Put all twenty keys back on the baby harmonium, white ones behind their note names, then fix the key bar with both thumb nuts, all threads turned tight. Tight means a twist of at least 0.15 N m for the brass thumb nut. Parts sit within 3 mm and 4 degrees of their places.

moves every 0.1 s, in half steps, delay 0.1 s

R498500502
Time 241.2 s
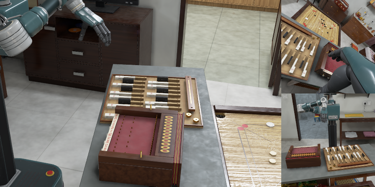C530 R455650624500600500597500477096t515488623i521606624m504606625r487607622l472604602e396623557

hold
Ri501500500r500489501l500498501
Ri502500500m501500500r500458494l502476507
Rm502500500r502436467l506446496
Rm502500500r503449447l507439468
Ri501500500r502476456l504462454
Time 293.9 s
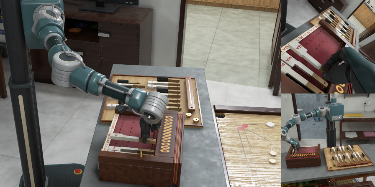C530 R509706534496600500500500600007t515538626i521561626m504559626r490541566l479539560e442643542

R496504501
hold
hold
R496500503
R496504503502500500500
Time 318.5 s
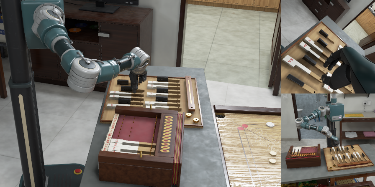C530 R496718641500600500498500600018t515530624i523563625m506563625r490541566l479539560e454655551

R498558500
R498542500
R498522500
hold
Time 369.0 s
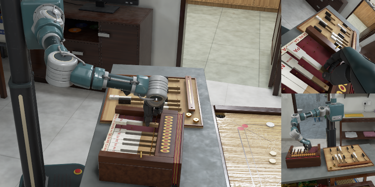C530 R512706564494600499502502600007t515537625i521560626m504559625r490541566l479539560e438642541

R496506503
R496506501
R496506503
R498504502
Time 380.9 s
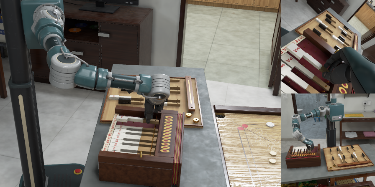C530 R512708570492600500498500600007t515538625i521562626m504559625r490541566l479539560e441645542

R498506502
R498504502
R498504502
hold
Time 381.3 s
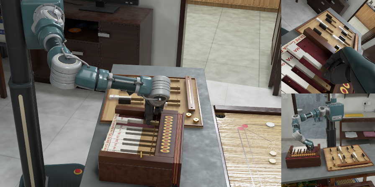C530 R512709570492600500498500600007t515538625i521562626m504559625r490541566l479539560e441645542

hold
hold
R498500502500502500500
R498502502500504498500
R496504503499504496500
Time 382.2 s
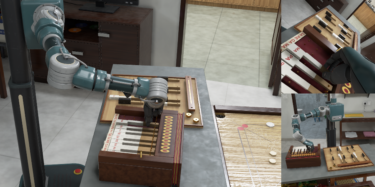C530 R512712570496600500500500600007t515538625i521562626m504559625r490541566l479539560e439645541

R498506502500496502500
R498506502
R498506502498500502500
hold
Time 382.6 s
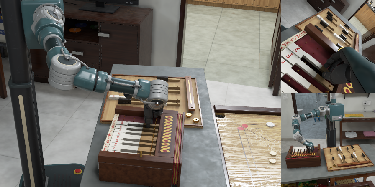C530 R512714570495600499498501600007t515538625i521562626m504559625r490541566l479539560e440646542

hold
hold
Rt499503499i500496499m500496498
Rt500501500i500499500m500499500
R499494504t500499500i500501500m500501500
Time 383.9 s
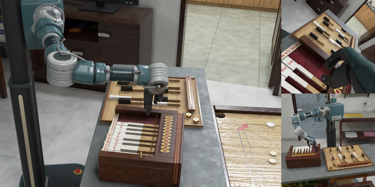C530 R511699580495600499498501600019t515530625i523564625m506564626r490541566l479539560e438641540

R482492611m501499500
R482498611500500498500
R482500611
R482500611502500498500
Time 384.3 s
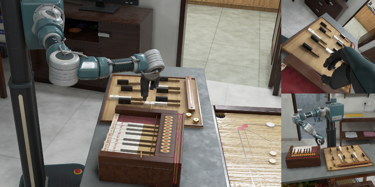C530 R507698604496600499498501600018t515530624i523563626m507563626r490541566l479539560e441643542

R482502611502500498500
R482510609502500498500
R481518607502500498500
R483530604502500498500
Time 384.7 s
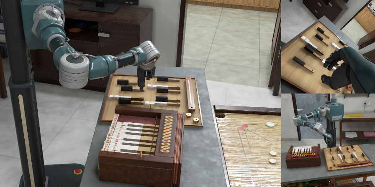C530 R503700626498600500498500600018t515530624i523563626m507563626r490541566l479539560e450648546

R482542600e546528533
R482552596500498498500e547530537
R483556592499498496500
R482560588
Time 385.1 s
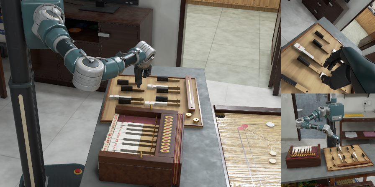C530 R500710647499600499497501600018t515530624i523563626m507563626r490541566l479539560e460655555

R485558580502500498500
R490558559
R492556538
R493548519
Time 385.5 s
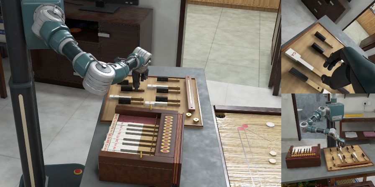C530 R498723660499600500497500600018t515530624i523563626m507563626r490541566l479539560e466663563

R495536507500500498500
R498520500
R498506500
hold
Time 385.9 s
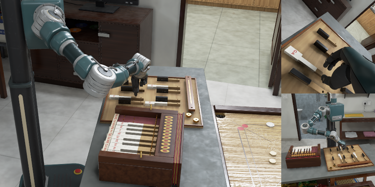C530 R498728661500600500497500600018t515530624i523563626m507563626r490541566l479539560e466665564

hold
R496510501
R496522499502500500500
R496528499
R496524501
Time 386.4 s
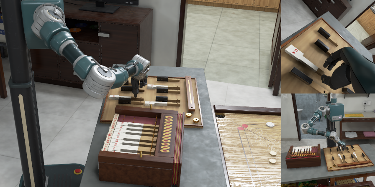C530 R498731660500600501497499600018t515530624i523563626m507563626r490541566l479539560e465667564

R496516503
R498508502
hold
hold
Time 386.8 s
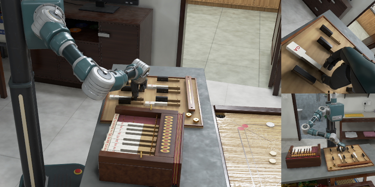C530 R497734660500600501497499600018t515530624i523563626m507563626r490541566l479539560e465668565

hold
Rt500509500i498495500m498493499
hold
Rt501510499i498495499m498493498
Rt502513498i499492498m499492497
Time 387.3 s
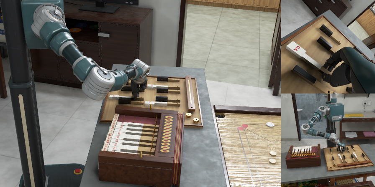C530 R497734660500600501497499600009t515535625i522560626m504558625r490541566l479539560e465668565

Rt502516496i499491497m499491496
Rt501517495
Rt501518495
Rt500519494m501492496
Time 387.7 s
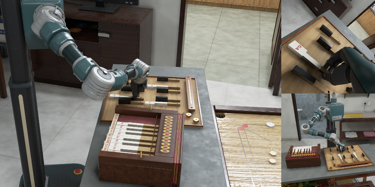C530 R497734660500600501497499600007t515536626i521559626m502557625r490541566l479539560e465668565

hold
hold
R498492502e501490496
R498482502
R496466503
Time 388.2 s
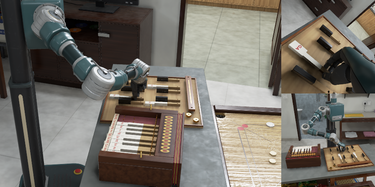C530 R498733660500600501497499600007t515536626i521559626m502557625r490541566l479539560e465667564

R496458501
R498470500
hold
hold
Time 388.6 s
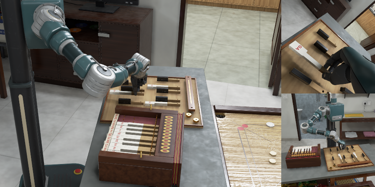C530 R497727660500600501497499600007t515536626i521559626m502557625r490541566l479539560e465664563

R498498502
hold
R496488503
R498474502
R499456496
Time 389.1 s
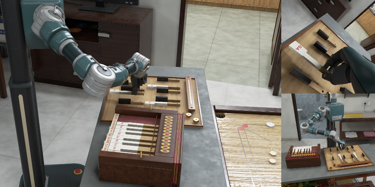C530 R497725660500600501497499600007t515536626i521559626m502557625r490541566l479539560e466664563

R502442486
R505436467500502502500
R509434444
R510436427
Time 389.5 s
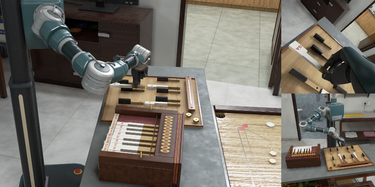C530 R498713655500600501498499600007t515536626i521559626m502557625r490541566l479539560e462657557

R513438419498500502500
R512444413
R513448411498500502500
R515456406
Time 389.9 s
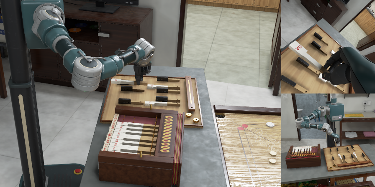C530 R501701637499600501498499600007t515536626i521559626m502557625r490541566l479539560e453649548

R516466404496500503500e456464469
R516478400
R515488398496502503500
R515496396
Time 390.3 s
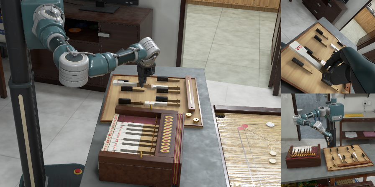C530 R505694616498600499498501600007t515536626i521559626m502557625r490541566l479539560e444643543

R515498396
R515498398496500503500
R515500398
R514506402496500503500
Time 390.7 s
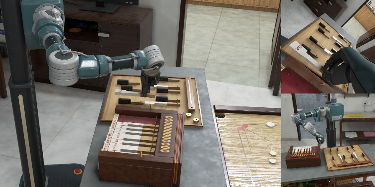C530 R509694593496600498499502600007t515536626i521559626m502557625r490541566l479539560e439641541

R513514407
R508528430
R506544461
R501548484
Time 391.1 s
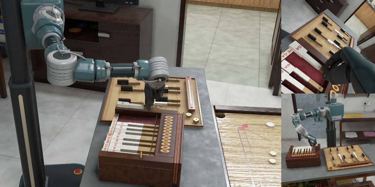C530 R512699575495600497499503600007t515536626i521559626m502557625r490541566l479539560e439642541

R499540496
R496524503
R497510505
hold
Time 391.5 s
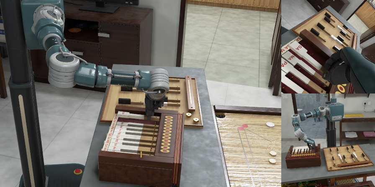C530 R513706574495600497499503600007t515536626i521559626m502557625r490541566l479539560e439644541

hold
hold
R496502501498500500500
R496506501498500502500
R496506503
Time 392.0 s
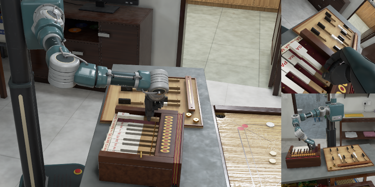C530 R512707574495600496499504600007t515536626i521559626m502557625r490541566l479539560e440644541

R498506502
R498504502
R498504502
R498504502
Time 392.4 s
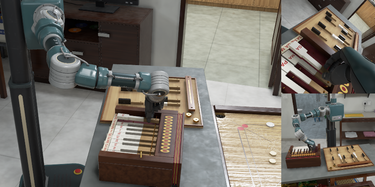C530 R513709574494600496499504600007t515536626i521559626m502557625r490541566l479539560e440644542

R496504503
hold
hold
hold
R498500500500502498500
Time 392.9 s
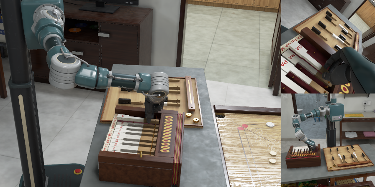C530 R513709574494600496499504600007t515536626i521559626m502557625r490541566l479539560e440645542

R498500500500504498500
R496502503499504496500
R494504503499502492500
R494504501498500488500
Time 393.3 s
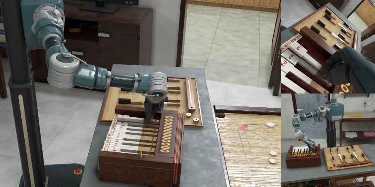C530 R512710574497600496502504600007t515536626i521559626m502557625r490541566l479539560e438644541

R494502501498498488500
R496500501499498492500
R496500503499496494500
R496500503499498496500
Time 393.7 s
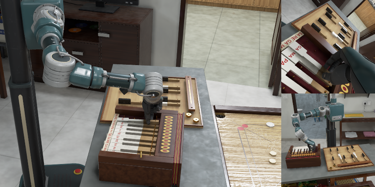C530 R512711574504600495500505600007t515536626i521559626m502557625r490541566l479539560e436643540

R496500501499500496500
R496500501499502496500
hold
hold
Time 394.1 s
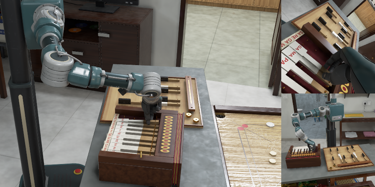C530 R512711574506600495501505600007t515536626i521560626m502557625r490541566l479539560e434642539

R498498502
Rt499506498i500494498m501494497
Rt500502499i500498499m500498499
Rt500499500i500501500m500501500
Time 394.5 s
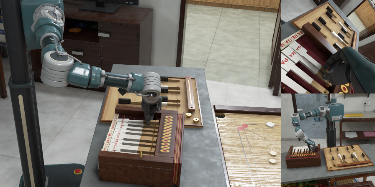C530 R512711574506600495501505600008t515535626i521559626m502557625r490541566l479539560e435642539

R498496502i500502500m500502500
R498492502t500499500i500502500m500502500
R498480502t500499500i499503500m499503500
R499468504t500494499i500505500m500506500
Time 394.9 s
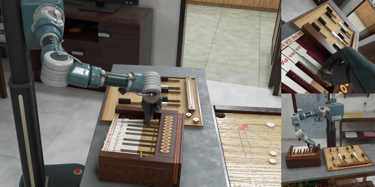C530 R512709574506600495501505600013t515533626i521562626m502560625r490541566l479539560e434642539

R500450514i501504500m502505501
R505440528t500497499i502501500m503503501
R514452559i502498500m503499500
R523474589502498502500t500501500e543512515
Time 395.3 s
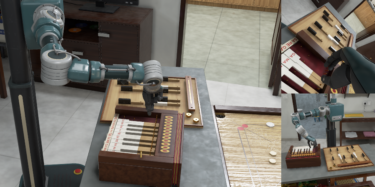C530 R514699580506600495501505600020t515529625i522565626m505564626r490541566l479539560e436641540

R528490607i501498500m501499500e554518521
R528496609502500502500m501500500e559522527
R526500607e558522529
R526498607502500502500e561524534
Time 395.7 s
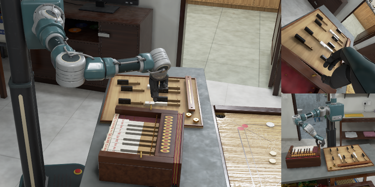C530 R520698603505600496500504600018t515530625i523563626m506563625r490541566l479539560e448645545

R526502609e566524542
R528506609t500501499e565524546
R528512607502500500500e563522550
R526518605502498502500e562522554
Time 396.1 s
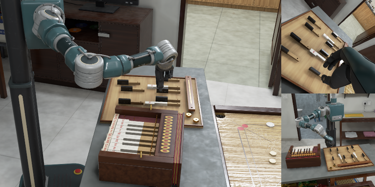C530 R526699626503600497500503600018t515531624i523563626m506563625r490541566l479539560e462650555

R526522605e561522561
R525528603e558524565
R525532603502500500500e552526568
R525532601502500502500e551526575
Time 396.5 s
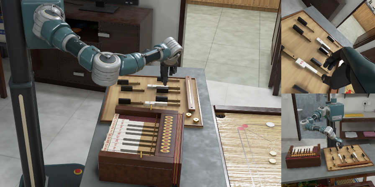C530 R532705648502600498499502600017t515531624i523563626m506563625r490541566l479539560e475655569

R525532601e548524579
R525532603502500500500e545522584
R523532604e539520589
R525530601502500500500e534518592
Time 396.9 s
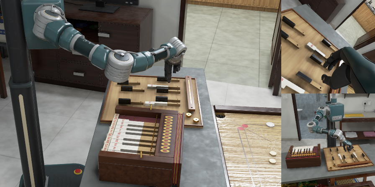C530 R538712669501600499498501600017t515531624i523563626m506563625r490541566l479539560e484659587

R522534596
R521538588502498500500
R516542568
R508546547500500500500
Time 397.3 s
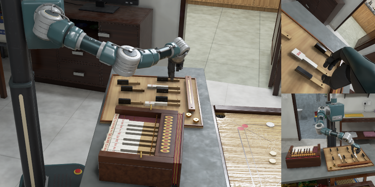C530 R543720688500600500497500600017t515531624i523563626m506563625r490541566l479539560e489664606

R502544522
R499536508
R498520500
hold
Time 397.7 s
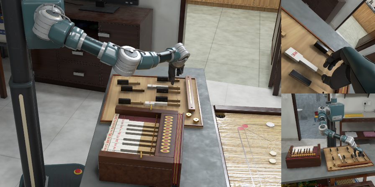C530 R543728691500600500498500600017t515531624i523563626m506563625r490541566l479539560e488667611

hold
hold
R498510502
R498520502502500500500
R498524502
